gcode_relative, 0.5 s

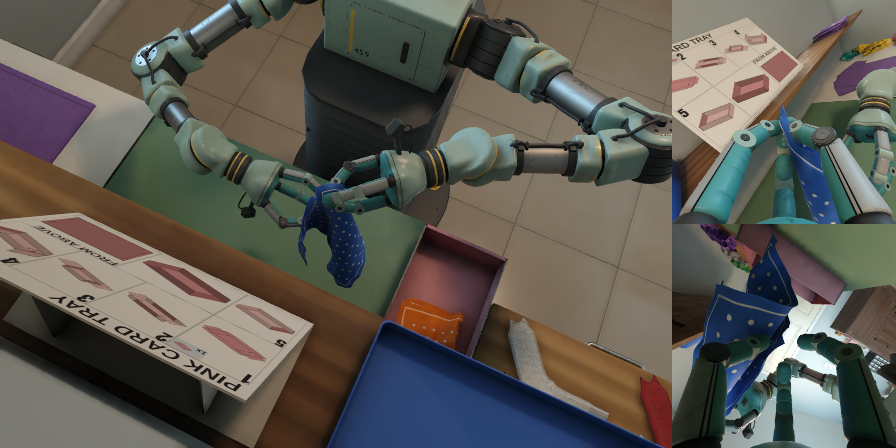R 476 34 193, -2 97 -22, -100 -2 0, 37, tips 0 -27 147, 22 13 147, -23 13 147. L 519 84 385, 66 -75 -7, -75 -66 0, 0, tips 0 6 148, 2 -7 148, -7 -4 148. Base. Camera 877 241 1191, -36 -15 -92, -44 90 3

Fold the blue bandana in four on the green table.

T1 G91 G1 X-0.3 Y17.9 Z-1.5 A0.0 B0.0 C0.0 S36.7
T2 G91 G1 X0.0 Y0.0 Z0.0 A0.0 B0.0 C0.0 S42.2
